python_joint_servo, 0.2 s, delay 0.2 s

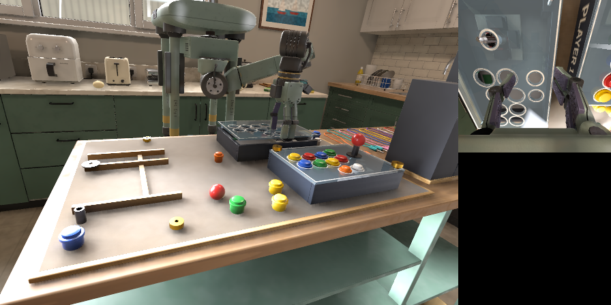R joints -76 109 75 118 66 94 -134, 615 90 93, 0 -1 -100, 100 -2 0, 70. Torso joints 607. Base. Camera 1235 -357 305, -85 38 -38, 38 92 8
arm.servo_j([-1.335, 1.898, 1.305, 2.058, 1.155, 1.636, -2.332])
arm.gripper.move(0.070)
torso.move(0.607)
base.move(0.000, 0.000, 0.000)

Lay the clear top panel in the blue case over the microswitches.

arm.servo_j([-1.333, 1.882, 1.336, 2.073, 1.176, 1.615, -2.335])
arm.gripper.move(0.059)
